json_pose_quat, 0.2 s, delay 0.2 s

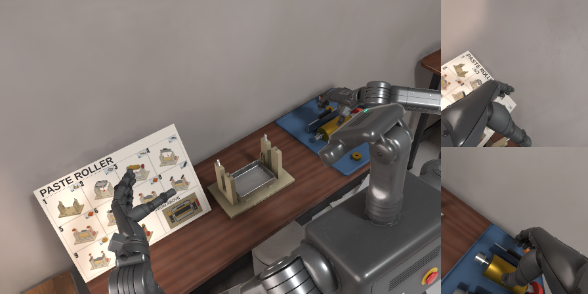R 503 -314 108, 27 1 -96, 96 7 27, 70, tips 15 4 125, 21 89 126, 4 89 125, -13 90 122, -27 92 108. L 354 365 361, 47 -88 6, -88 -47 -3, 96, tips 15 12 123, 21 -106 124, 4 -106 125, -13 -107 122, -28 -104 102. Base. Camera -253 456 1002, 66 -30 -69, -51 -85 -11
{"right": {"position": [0.503, -0.314, 0.108], "rotation": [0.095, 0.677, 0.723, 0.099], "gripper": 0.070, "thumb": [0.015, 0.004, 0.125], "index": [0.021, 0.089, 0.126], "middle": [0.004, 0.089, 0.125], "ring": [-0.013, 0.090, 0.122], "little": [-0.027, 0.092, 0.108]}, "left": {"position": [0.354, 0.365, 0.361], "rotation": [0.367, 0.581, -0.361, 0.630], "gripper": 0.096, "thumb": [0.015, 0.012, 0.123], "index": [0.021, -0.106, 0.124], "middle": [0.004, -0.106, 0.125], "ring": [-0.013, -0.107, 0.122], "little": [-0.028, -0.104, 0.102]}, "base": [0.000, 0.000, 0.000]}

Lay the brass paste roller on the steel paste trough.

{"right": {"position": [0.505, -0.356, 0.086], "rotation": [0.103, 0.676, 0.721, 0.112], "index": [0.021, 0.090, 0.126]}}
